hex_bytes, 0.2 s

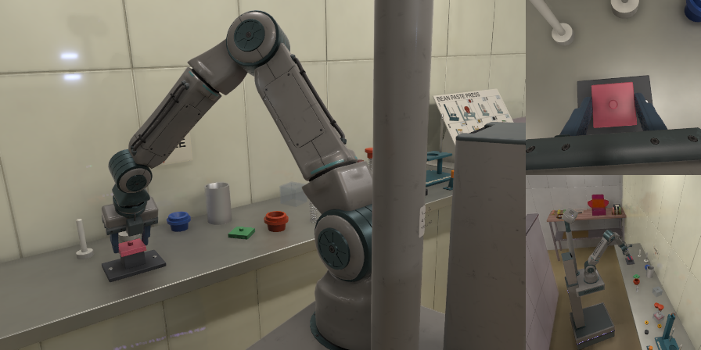R -332 362 871, -26 87 43, 86 0 52, 57. Base. Camera 423, -1 24 97, 100 6 0

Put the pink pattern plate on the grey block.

7FA801804800800800566800800800
